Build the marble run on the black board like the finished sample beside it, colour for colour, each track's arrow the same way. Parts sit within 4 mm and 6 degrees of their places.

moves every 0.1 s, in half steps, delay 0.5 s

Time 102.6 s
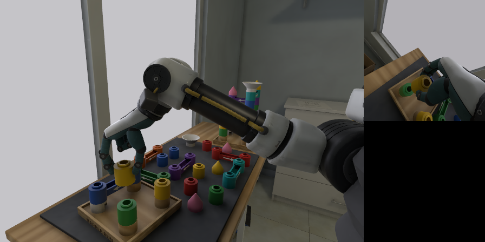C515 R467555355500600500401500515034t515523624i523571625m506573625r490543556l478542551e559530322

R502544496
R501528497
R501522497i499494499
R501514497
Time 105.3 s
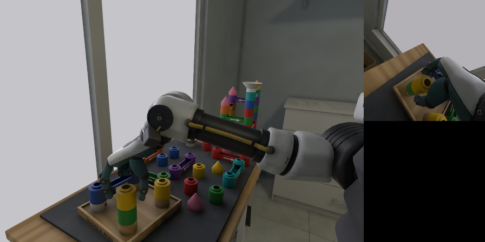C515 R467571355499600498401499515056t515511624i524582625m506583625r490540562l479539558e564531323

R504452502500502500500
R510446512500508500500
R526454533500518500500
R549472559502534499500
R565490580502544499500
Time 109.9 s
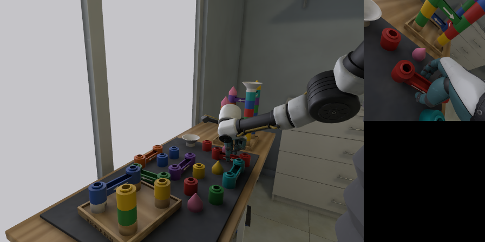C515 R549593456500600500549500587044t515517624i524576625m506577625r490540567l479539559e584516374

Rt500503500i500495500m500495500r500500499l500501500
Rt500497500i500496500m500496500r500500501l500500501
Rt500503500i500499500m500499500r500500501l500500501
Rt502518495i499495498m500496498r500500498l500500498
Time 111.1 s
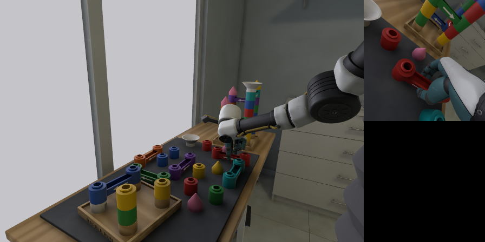C515 R549592456500600500549500587025t516529623i523569625m506569624r490540563l479540556e584516374

R444444441499444498500t502521493i499489497m500490496l500501498
R440456439499440498500t502520494
R440464439500440500500i499490497m499491497r500501499l500501499
R440470439498440501500t502519494
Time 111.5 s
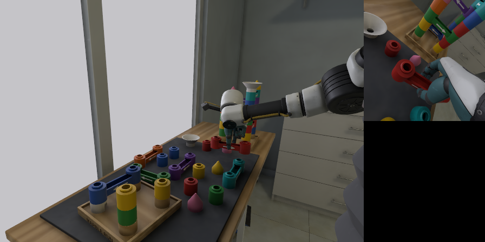C515 R547578454500600500540500592025t515528624i523568625m506569625r490540559l479540554e596512378

R440474442498440501500r499502499
R439476440500440500500
R439478440500440500500t502521493i499489497
R436480437500440500500t502522493m500490496
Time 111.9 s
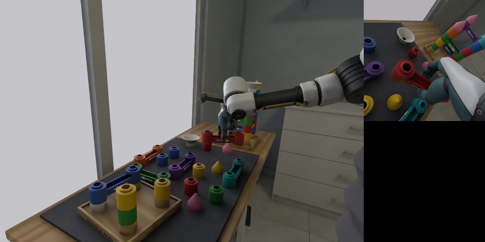C515 R536567442501600500502500600026t515528624i523568625m507569625r490541557l478541551e607506381

R436482437498440501500
R436482437498440501500
R438484438500442500500
R436486437500440500500
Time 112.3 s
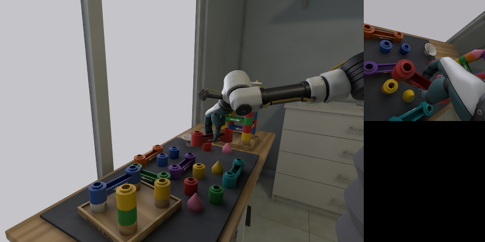C515 R524563431501600501462500592026t515528624i523568625m506569625r490543556l478542551e610504382

R436486437500440500500
R436486437500440500500
R436486437500440500500
R436488437500440500500
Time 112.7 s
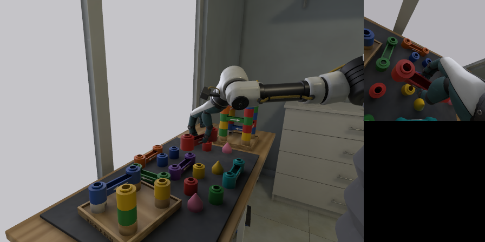C515 R512560419501600500428500569025t515528624i524568625m506569625r490543556l478542551e608506380

R436488437500440500500
R436488437500442500500
R435486435498442501500
R434488433498440501500
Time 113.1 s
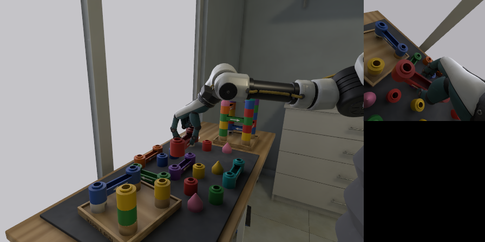C515 R499558406500600501406500535025t515528624i524568625m506569625r490543556l478542551e600513376

R434488433500440500500
R436488437500442500500
R439486440500446500500
R450488449500454500500
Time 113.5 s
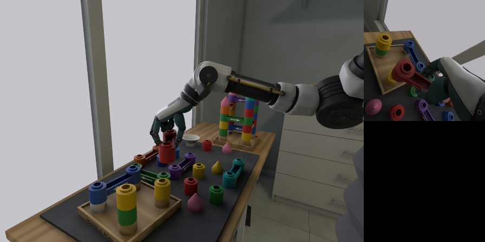C515 R487556394500600501400500495025t515528624i524568625m506569625r490543556l478542551e587518371

R466490463500466500500
R480494477500480500500
hold
hold
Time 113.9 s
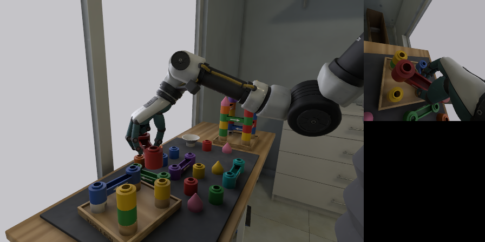C515 R474554381500600500410500456025t515528624i524568625m506569625r490543556l478542551e567521363

hold
hold
hold
B498496503
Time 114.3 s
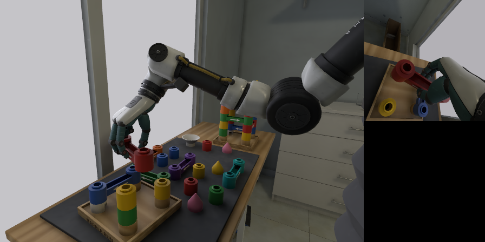C515 R467553375500600500421500438025t515528624i524568625m506569625r490543556l478542551e554519358

B496490508
B492483515
B490476520
R506496501 B487469525
B485464528
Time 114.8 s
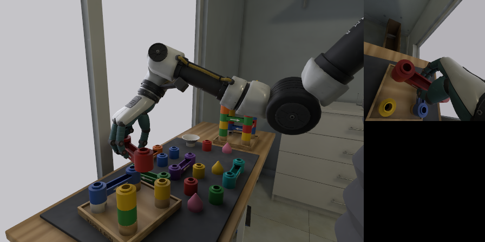C515 R467553375500600500421500438025t515528624i524568625m506569625r490543556l478542551e554518358

B483461532
B483459534
B483457535
B483459534
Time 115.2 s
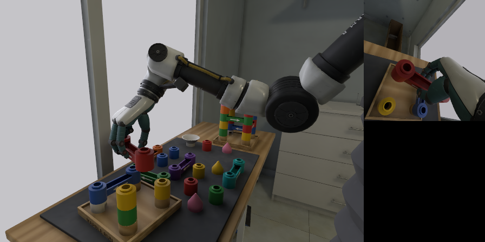C515 R467553376500600500424500435025t515528624i524568625m506569625r490543556l478542551e555518363

B484461532
B485464530
B487468526
B489474521
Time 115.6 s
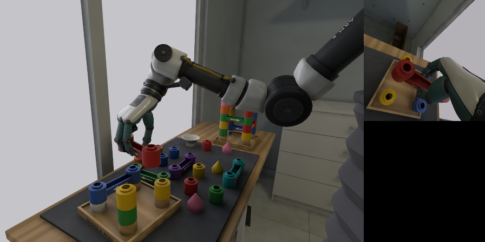C515 R469553380500600500430500429025t515528624i524568625m506569625r490543556l478542551e558518374

B492481515
B495488510
hold
hold
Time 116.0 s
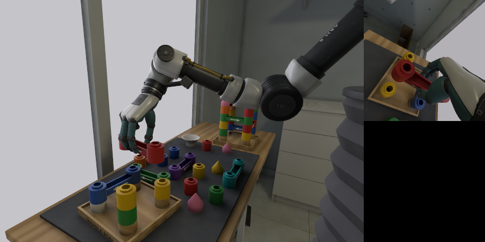C515 R470553384500600500436500423025t515528624i524568625m506569625r490543556l478542551e558519386

hold
hold
hold
R504500502
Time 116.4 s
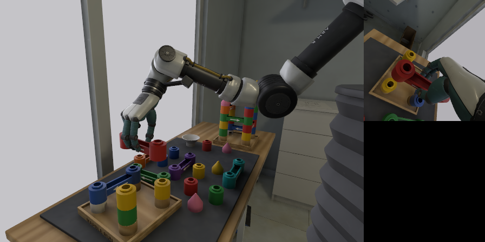C515 R470553386500600500440500420025t515528624i524568625m506569625r490543556l478542551e559519392

R506520506
R510542508
R512556511
R512554511
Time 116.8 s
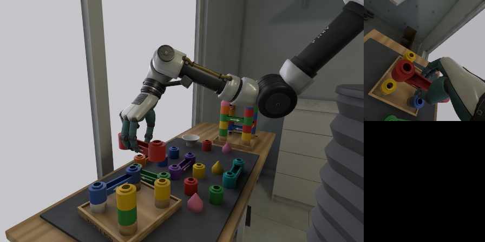C515 R470553385500600500440500420025t515528624i524568625m506569625r490543556l478542551e559519392

R511546509500500500500
R510538508
R507530503
R504520499
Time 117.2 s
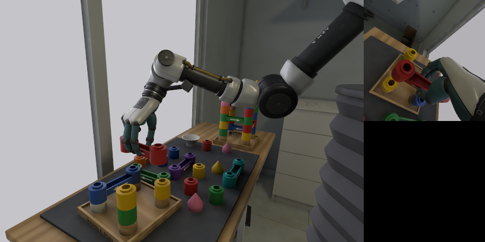C515 R471558387501600500440500420025t515528624i524568625m506569625r490543556l478542551e560519393

R502512496
R501508497
R501506497
R502506499
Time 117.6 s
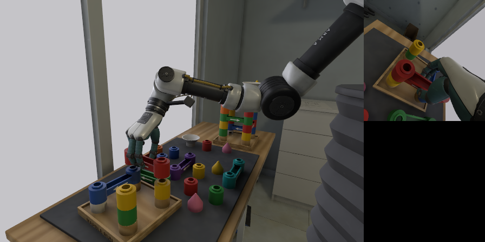C515 R473568389501600500441500420025t515528624i524568625m506569625r490543556l478542551e562520393

hold
R502500499
Rt503523492
hold
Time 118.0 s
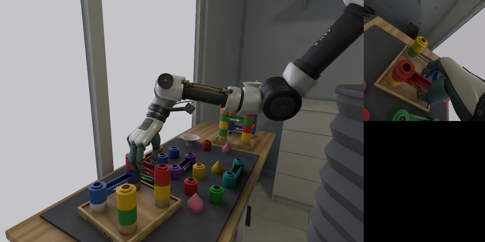C515 R473572389501600500441500420025t515528624i524568625m506569625r490543556l478542551e562520392

hold
Rt501512497i499494499m500495498
Rt499500500i500499500m500499500
Rt500498500i500502500m500502500
Rt500496500i500504500m500504500
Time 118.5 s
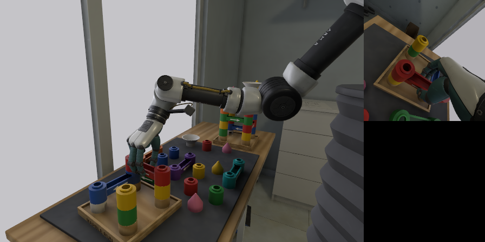C515 R473573389501600500441500420026t516528624i524569625m507569624r490543556l478542551e561520392

Rt500489500i500511500m500511500r500499502l500499501
Rt500485500i500513500m500514500r501497503l501498505
Rt500488500i500509500m500509500r500498506l500499503
Rr500499504l501499506
hold
Rm500499501r500500502l501499504
Rr500500502
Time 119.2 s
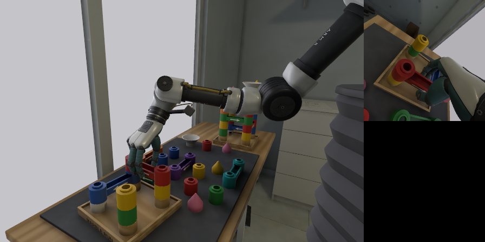C515 R473573389501600500440500420041t515520624i524576625m507577625r490542557l478541552e561520392

Rr500500502
Rr500500502
Rr500500502
R502486499r500500502
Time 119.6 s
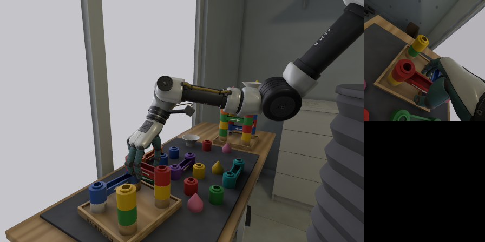C515 R473573389501600500440500420057t515511624i524583625m507583625r490540562l479540558e561520392

R503468501
R505450504500502500500
R507438507500506500500
R517446525500518500500
R533468553500536500500
R547492575500552500500
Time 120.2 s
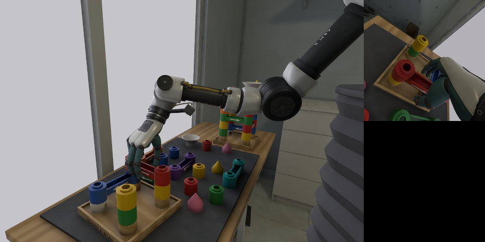C515 R473572389501600500440500420057t515511624i524583625m507582626r490540566l479539559e561520392

R552502583500558500500
R553506585500558500500
R551510584500558500500
R550512582500560500500
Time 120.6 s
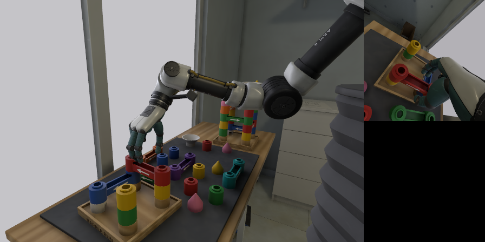C515 R475562393501600500434500425057t515511624i524583625m507582626r490540566l479539559e564520396

R548514581500558500500
R550514582500558500500
R551514584500560500500
R550514582502560499500
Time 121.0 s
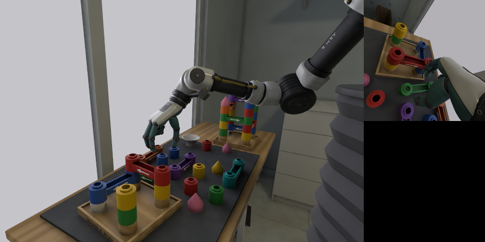C515 R485563410501600500410500456057t515511624i524583625m507582626r490540566l479539559e582519410

R549516585502560499500
R548516583502560499500
R548514583500558500500
R550516582500560500500
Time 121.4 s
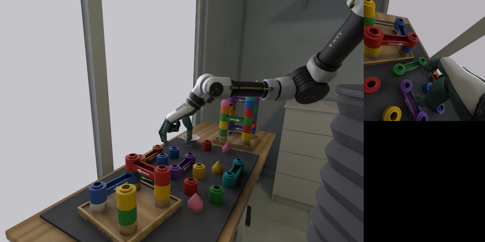C515 R494566426500600499400500494057t515511624i524583625m507582626r490540566l479539559e597514421

R548516583500560500500
R548516583502560499500
R547516582502558499500
R547516582502560499500
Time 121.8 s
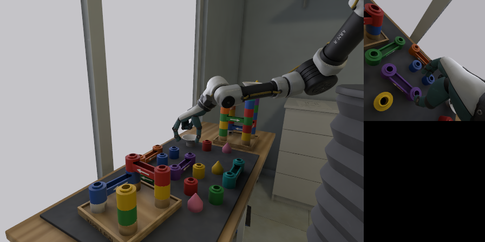C515 R504570443500600499406501534057t515511624i524583625m507582626r490540566l479539559e605507427

R547514582502560499500
R546514580503558501500
R544514577503554501500
R536512562500546500500
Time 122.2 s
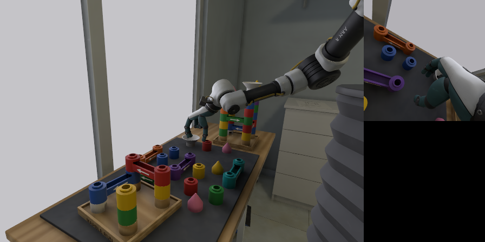C515 R514573460500600499427501568057t515511624i524583625m507582626r490540566l479539559e609503431

R526506543500534500500
R515502523500520500500
R506498508502508499500
hold
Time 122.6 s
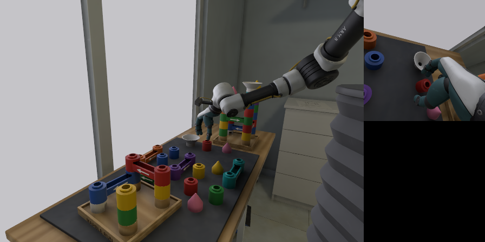C515 R523577477500600500460500592057t515511624i524583625m507582626r490540566l479539559e608503431

R501496497
hold
R501500497
R499514498
